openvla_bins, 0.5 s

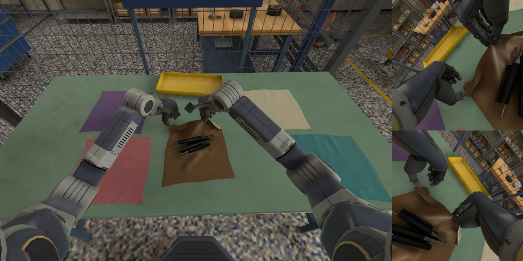R 34 -51 706, 0 60 80, -33 -75 57, 0, tips 15 40 125, 21 50 126, 2 47 125, -13 47 122, -28 49 109. L -105 -43 734, 2 58 81, -39 75 -53, 29, tips 14 -25 123, 22 -68 126, 2 -69 126, -13 -67 122, -27 -70 109. Base. Head 0 52. Camera 1453, 0 -61 -79

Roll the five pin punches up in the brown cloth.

128 128 128 128 128 128 1 128 128 128 128 128 128 128 128 128 128 128 128 128 128 128 130 145 129 128 128 128 70 129 127 129 128 129 128 129 129 127 128 128 128 128 128 128 128 128 128 128 128
